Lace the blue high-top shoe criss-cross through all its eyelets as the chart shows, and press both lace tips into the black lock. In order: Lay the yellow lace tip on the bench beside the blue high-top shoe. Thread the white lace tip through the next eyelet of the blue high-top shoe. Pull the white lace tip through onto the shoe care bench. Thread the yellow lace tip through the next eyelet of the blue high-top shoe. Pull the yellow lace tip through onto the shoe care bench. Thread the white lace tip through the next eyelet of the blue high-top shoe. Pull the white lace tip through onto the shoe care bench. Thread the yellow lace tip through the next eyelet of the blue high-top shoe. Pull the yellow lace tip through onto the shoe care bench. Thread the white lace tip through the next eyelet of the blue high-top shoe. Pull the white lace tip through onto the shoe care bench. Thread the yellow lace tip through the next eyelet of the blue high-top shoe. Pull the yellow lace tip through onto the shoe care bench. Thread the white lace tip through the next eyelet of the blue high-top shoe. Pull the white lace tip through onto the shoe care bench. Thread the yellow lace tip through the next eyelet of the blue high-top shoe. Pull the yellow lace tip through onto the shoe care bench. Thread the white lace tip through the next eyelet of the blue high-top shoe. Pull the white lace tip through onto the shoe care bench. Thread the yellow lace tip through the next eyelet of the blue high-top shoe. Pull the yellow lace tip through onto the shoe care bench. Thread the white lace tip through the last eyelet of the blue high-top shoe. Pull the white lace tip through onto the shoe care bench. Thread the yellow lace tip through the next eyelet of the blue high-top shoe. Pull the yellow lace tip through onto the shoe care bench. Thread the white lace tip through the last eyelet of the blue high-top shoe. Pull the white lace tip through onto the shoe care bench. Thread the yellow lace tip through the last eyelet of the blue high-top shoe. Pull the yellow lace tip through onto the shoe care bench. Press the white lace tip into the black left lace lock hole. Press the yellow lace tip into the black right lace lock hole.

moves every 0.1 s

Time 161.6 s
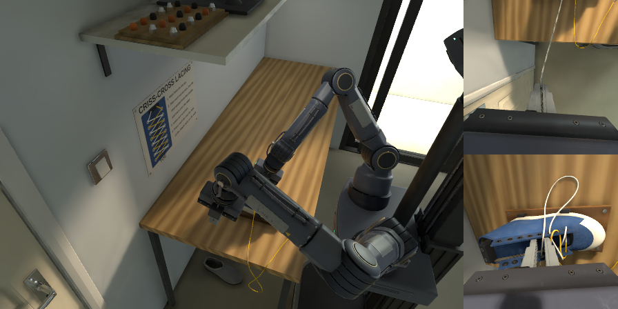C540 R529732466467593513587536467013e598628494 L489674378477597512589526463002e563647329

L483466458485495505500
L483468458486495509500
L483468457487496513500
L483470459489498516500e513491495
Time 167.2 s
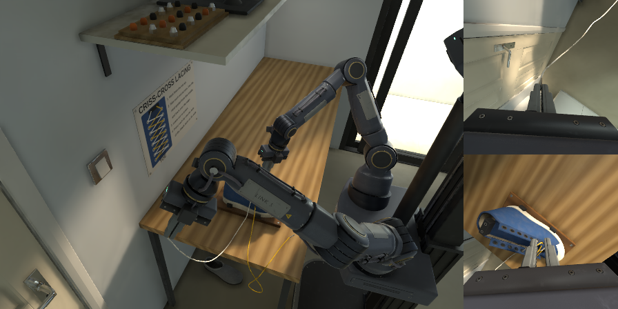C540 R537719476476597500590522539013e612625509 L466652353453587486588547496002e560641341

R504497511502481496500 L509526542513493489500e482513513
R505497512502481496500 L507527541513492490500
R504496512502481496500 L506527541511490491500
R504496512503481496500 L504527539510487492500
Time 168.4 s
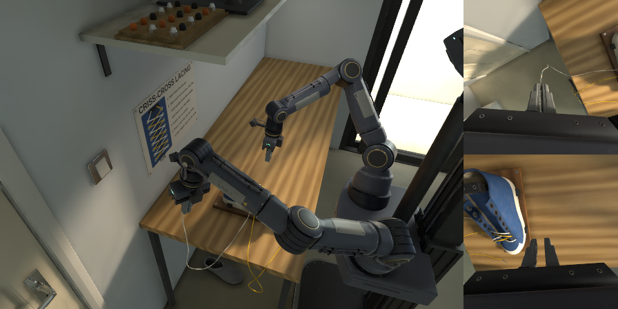C540 R542715491495600497534504594013e614632520 L467687398480598502578515561002e543656359

R503496511502482497500 L491531533507483499500
R503497510502482499529 L487532532507483502500
R502499508502483502500 L484533530508484504500
R501501505502483505500 L482533530508484505500
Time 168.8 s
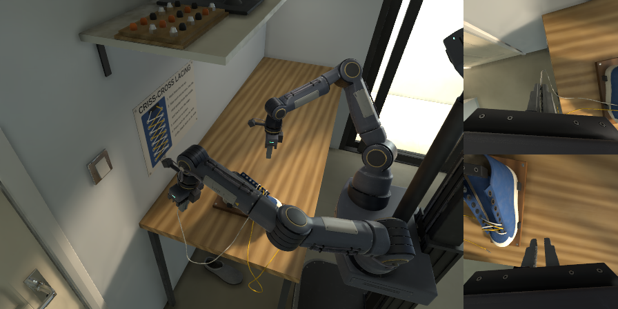C540 R542715494495600499509502600018e615633522 L461701411477597507561509579002e539663365

R499503501501484509500e509502508 L481535530508484506500
R498505499500485511500 L481535530507484506500
R497506498499486512500 L485536530506486505500e493526517
R496506498499485513500 L489539531506489504500
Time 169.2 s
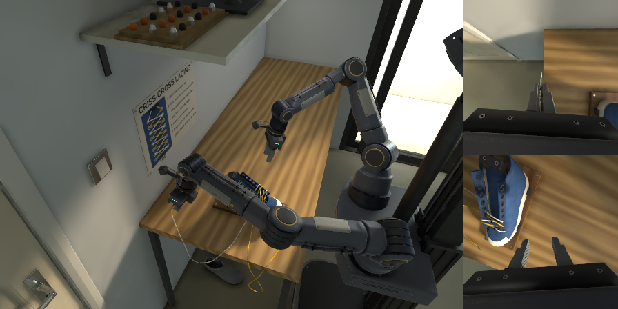C540 R541717494483598497490501599042e620633525 L454714423469595510543505590002e536672372

R497506498499486513500 L496540530505493503500
R497505497499486513500 L502541529503495501500
R497505496499486513500 L508541529502497499500
R497505497499485513500 L512543528502498498500
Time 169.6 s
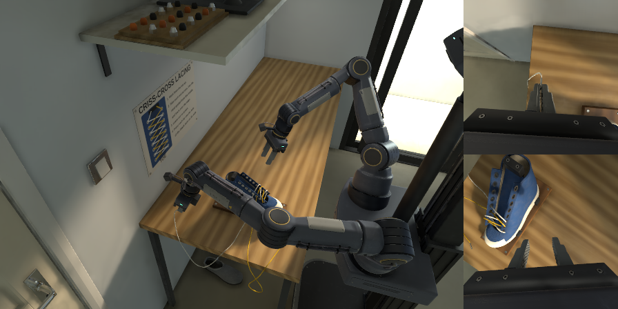C540 R539720493464593490467498595042e625633527 L455734437467594512535500594002e534681378

R498505497499485513500 L518542525502497497500
R498505496499485513500 L523540519501495496500e498521506
R498505495499485513500 L528535512501492494500e499517500
R497505496499485513500 L531530506501491494500e499513493
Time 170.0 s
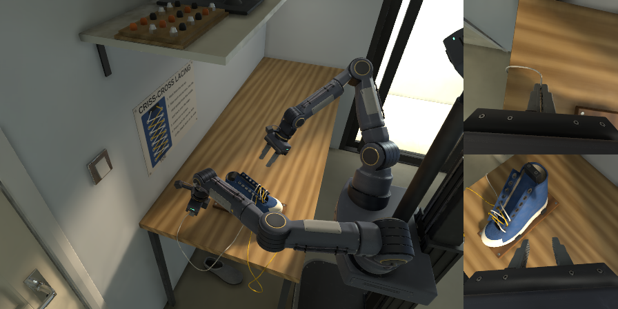C540 R538722492451585479449491585042e630636532 L464750444473596511527497596002e533688380

R498505496499486513500 L534523500500491494500e499509488
R498504496499486513500 L536518496500492495500
R499504495499486513500 L535513493500495497500
R498504496499485513500 L534509491500498498500
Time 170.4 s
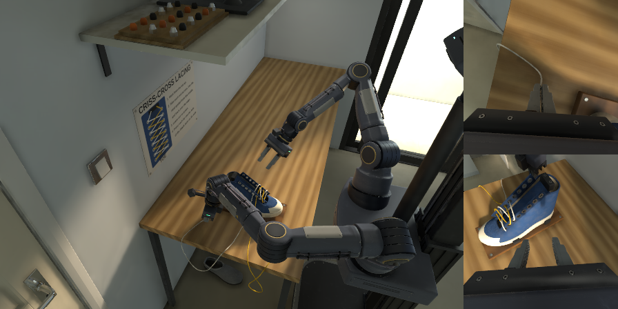C540 R537724490442575468435481574042e634644539 L478757442476597508518496598002e533690372

R498504496499485513500 L529505492
R498504496499485513500 L524504493
R499505495499486513500 L516502495
R500505495499486513500 L511501497
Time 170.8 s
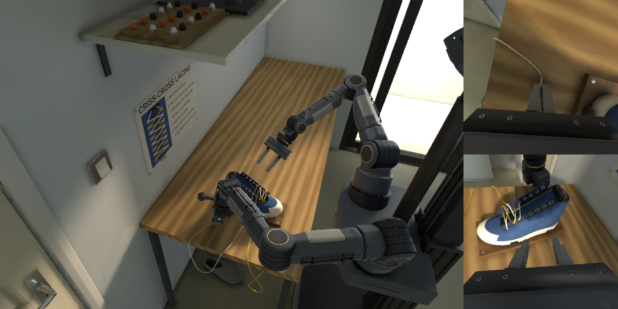C540 R536726489438563454425469559042e638662549 L487759440477597509518496598002e534688365

R500504496499486513500
R500504496499485513500
R500504495499485513500
R500504495499485513500 L501499499500499500500
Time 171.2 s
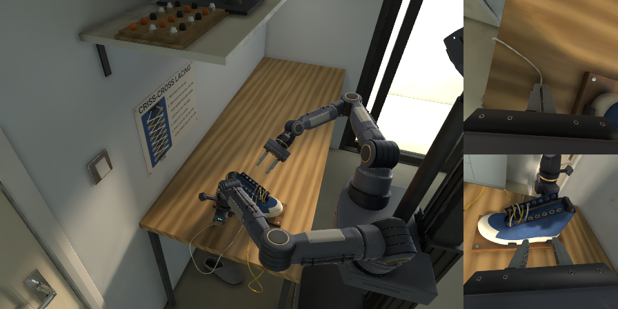C540 R536728487438551440421456543042e642688555 L488759440478597508518496598002e534688365

R500505493499486512500 Le500504500
R499507492499488511500
R497508489500491508500
R497509488500494506500
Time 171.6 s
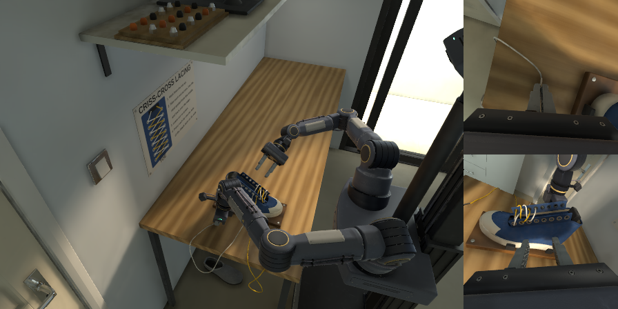C540 R535731484442542430422445531042e642707554 L488759440477597508517496598002e534689365

R498508489
R498506491500499501500
R499502494
hold
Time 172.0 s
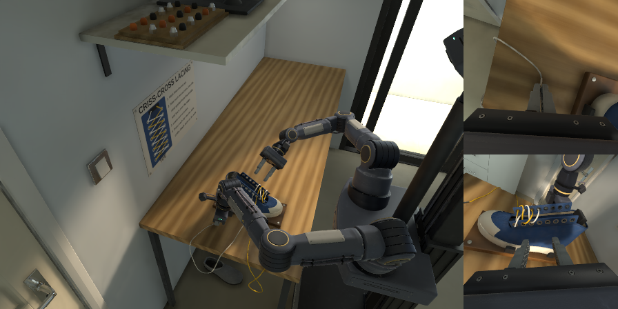C540 R534734481443541429423444530042e640710553 L488759440477597508517496598002e534689365

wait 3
L500500499
L500500498
R500499498 L500500497
L500500498
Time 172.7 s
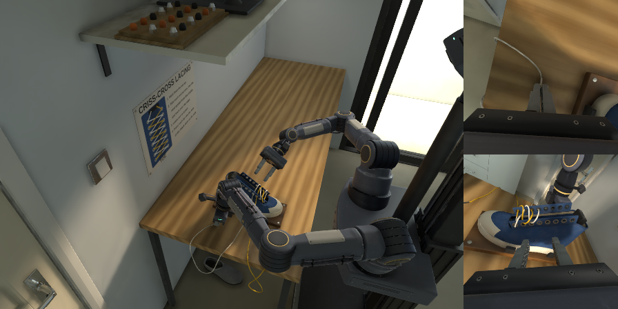C540 R534733481443541429423444530042e639710553 L487759439477597508517496598002e534689365

hold
hold
hold
hold
hold
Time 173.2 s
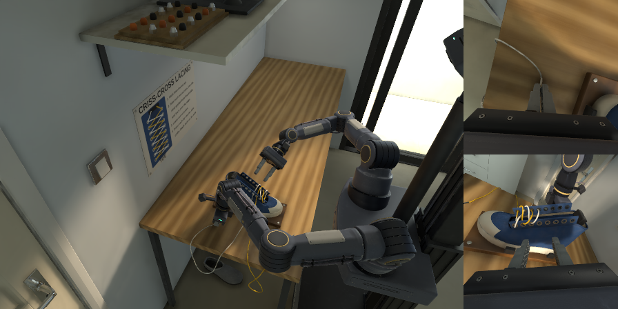C540 R533733481443541429423444530042e639710553 L487759439478597508517496598002e534689365

hold
L501499499500500500528
hold
hold
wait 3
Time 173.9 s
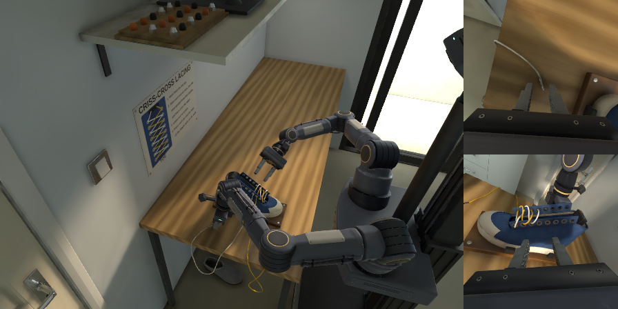C540 R533733481443541429423444530042e639710553 L487759439478597508517496598030e534689365

hold
hold
L501498499
L501494499
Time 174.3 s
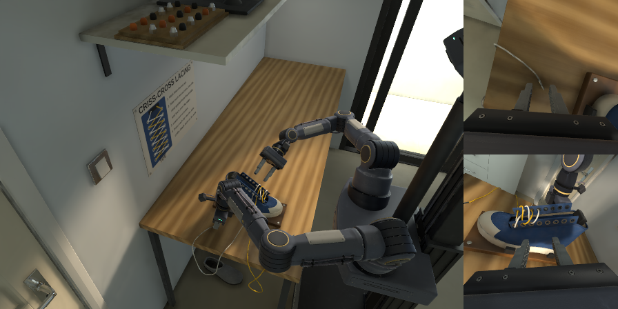C540 R533733481443541429423444530042e639710553 L487759439478597508517496598030e534689365

L502489499
L504481498
L507475497
L514472496500498499500e503486491
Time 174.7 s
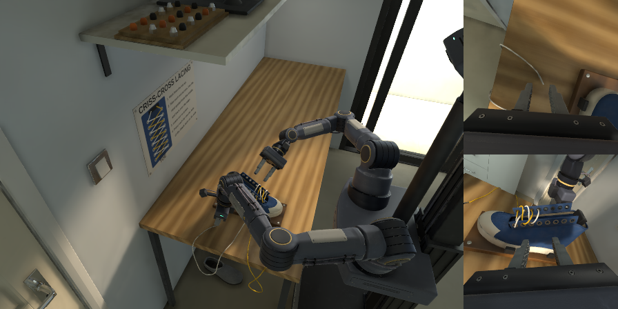C540 R533733481443541429423444530042e639710553 L489751439477597508517496599030e534684363

Re500505499 L523475494500494498500
L533482491500490497500
L543491490500488496500
L550498489500486495500e505491484
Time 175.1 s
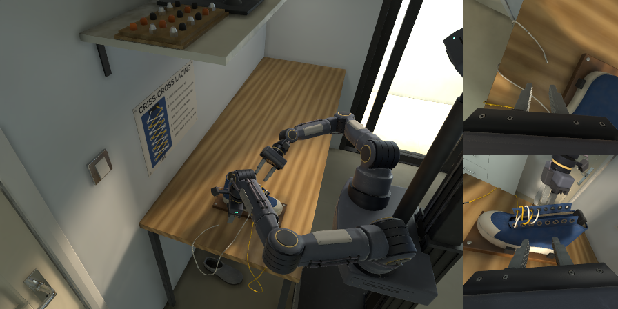C540 R533733481442541429423444530042e639711553 L504745435481598505502495600030e536678358

L554501488500484494500e504495486
L555502488500483493500e504495487
L555503488500483493500e504494488
L555503488500483494500e503497491
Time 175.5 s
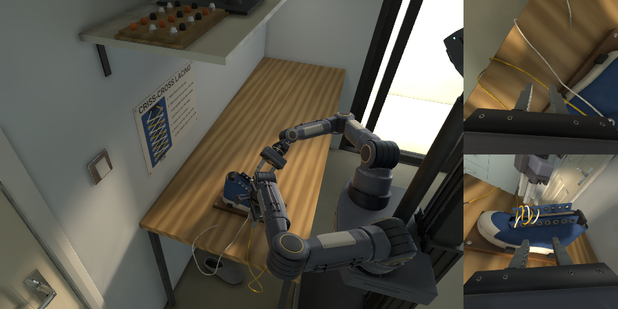C540 R533733481443541429423444530042e639711553 L526746430488599502479496598030e538675353

L556503488500483494500e503497492
L556502488500483494500e503496493
L554503488500484493500e502499495
L548502490500486494500e501499497
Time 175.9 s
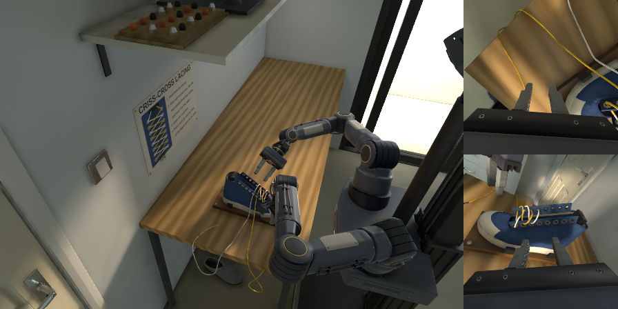C540 R533733481443541429423444530042e639711553 L547747425496600500456498590030e539674350

L540502492500488495500e500500498
R501500500 L528501494500492497500
L518500496500495498500
L508500498
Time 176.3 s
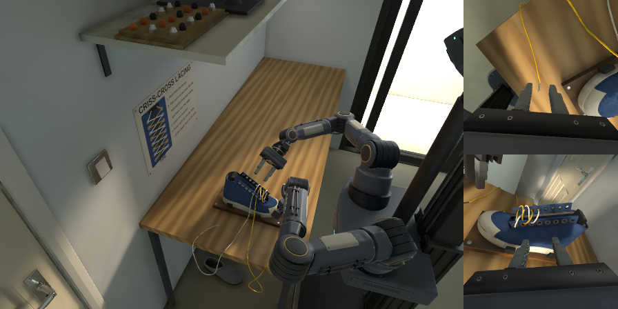C540 R534734481443541429423444530042e639711553 L558748423499600499447500585030e539673349

R501499499
hold
hold
L502504500500500500494
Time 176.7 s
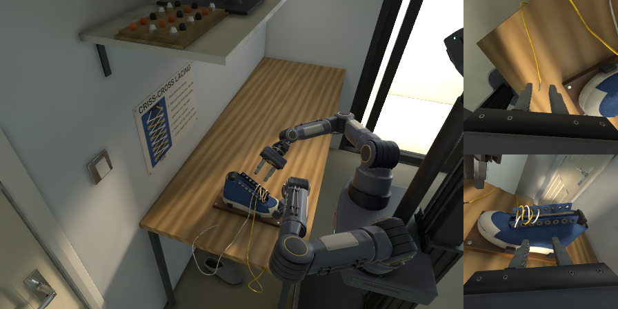C540 R534733481443541429423444530042e639711553 L558748423500600499447500585030e539673349

L503509501
L505518502
L506524503501500500500e495517507
L507526503e494522505
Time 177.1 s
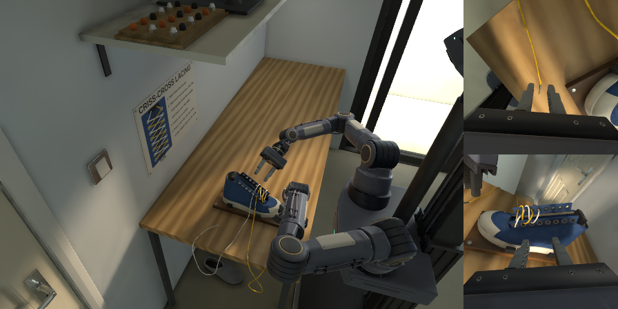C540 R534734481442541429423444530042e639711553 L559756424500600500447500585024e537677352

L506524502501500500494e496519507
L504519501e497513505
L502514500
L501508500
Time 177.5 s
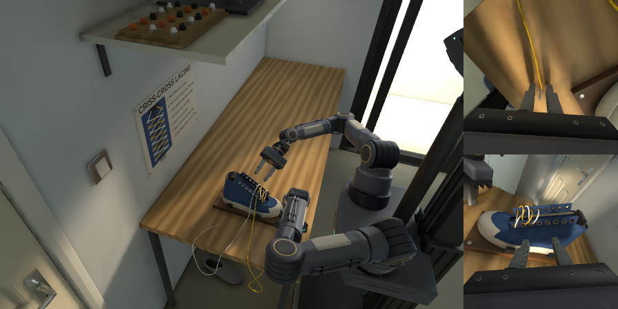C540 R534733481443541429423444530042e639711553 L561763425500600500447500585018e536683354

L500504500500500500500
hold
L501500499
hold
L501500499500500500494
hold
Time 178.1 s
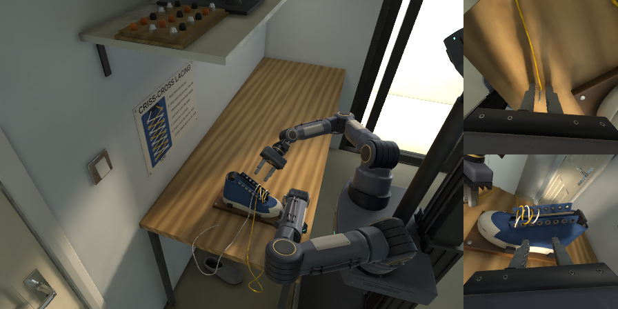C540 R534733481443541429423444530042e639711553 L561764425500600500447500585018e536684354

hold
hold
L501500499500500500496
hold
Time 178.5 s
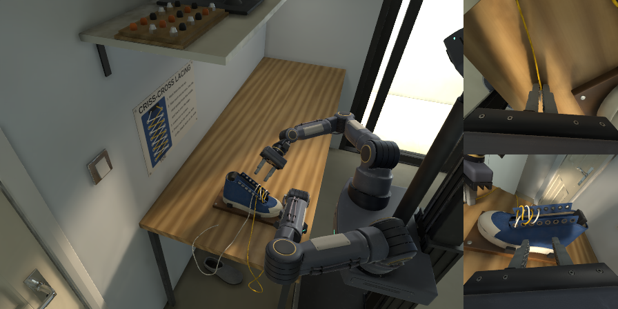C540 R534733481443541429423444530042e639711553 L561764425500600500447500585006e536684354

L501500500500500500497
hold
hold
hold
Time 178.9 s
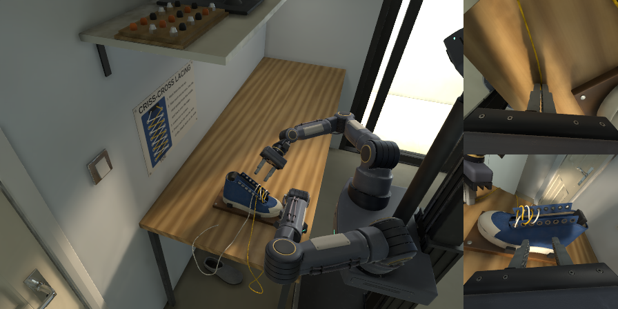C540 R534733481443541429423444530042e639711553 L561764425500600500447500585002e536684354

L500500499500500500497
hold
hold
L501500499500500500504
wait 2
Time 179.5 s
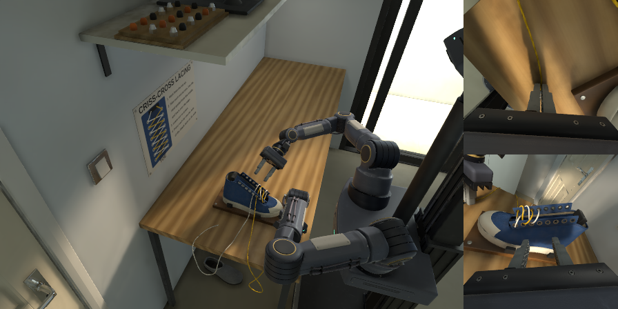C540 R534733481443541429423444530042e639711553 L561764425500600500447500585002e536684354

hold
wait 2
L501494499
L500486500
L497475501501498501500
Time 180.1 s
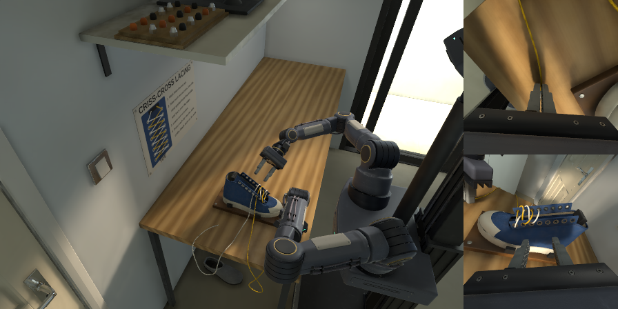C540 R534733481443541429423444530042e639711553 L561761425500600500447500585003e536682354

L493467503502496502500e505480495
L486463505503493503500e506480493
L479464508504489505500e506481494
L472466512505486506500e506480497
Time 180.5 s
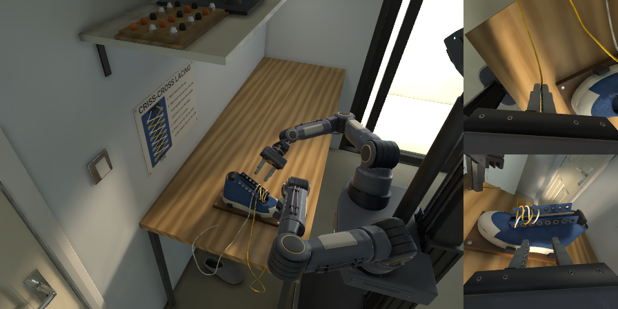C540 R534733481443541429423444530042e640711553 L555748427496600504439495579003e538674351

L468468514506484508500e505482499
L466470514506483508500e504485500
L466470513507483508500e505485501
L466471513507483508500e504486503
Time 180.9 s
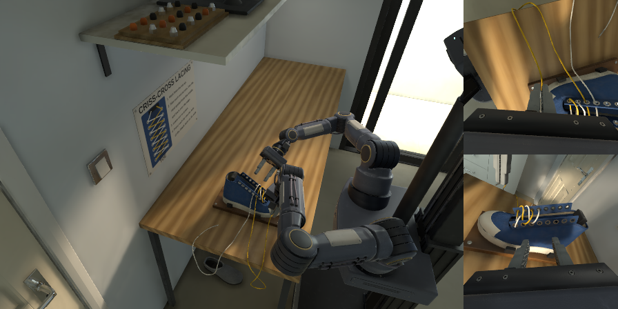C540 R534734481443541429423444530042e639711553 L541735433484598510423482562003e540667351

L467471514506483508500e503486506
L468472515506483508500e502487511
L472476517505485507500e500490514
L479484522504489506500e496495521
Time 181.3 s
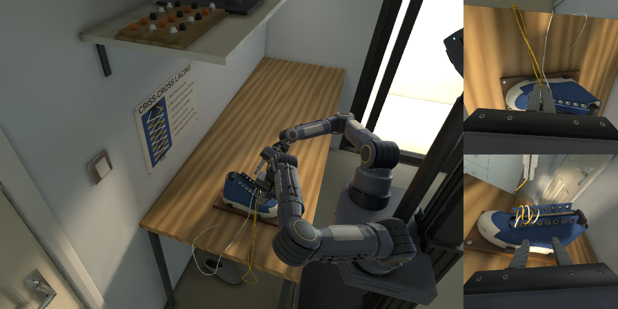C540 R534733481443541429423444530042e639711553 L528724440471595512414469541003e541661355

L488493528503492504500e494499528
L496502533e492505534
L502508535e492508536
L504511532e494508534
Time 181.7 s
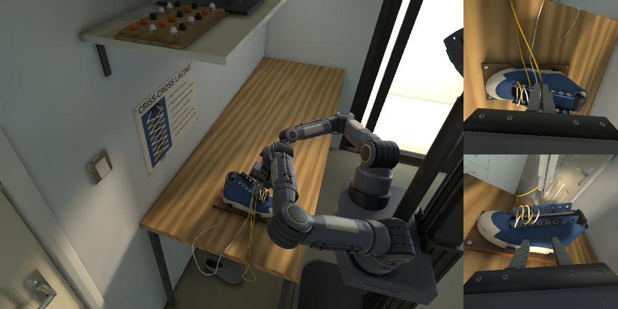C540 R534733481443541429423444530042e639711553 L525724453468594512412465534003e539663368

L504509525501500501500e496508527
L503506516
L502503508
hold
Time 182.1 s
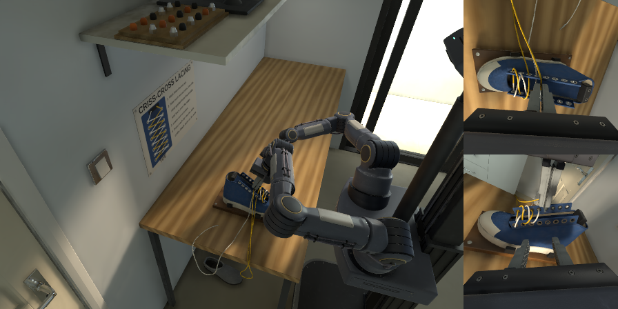C540 R534733481443541429423444530042e640711553 L526727461467593513413464533003e538665376

hold
hold
hold
hold
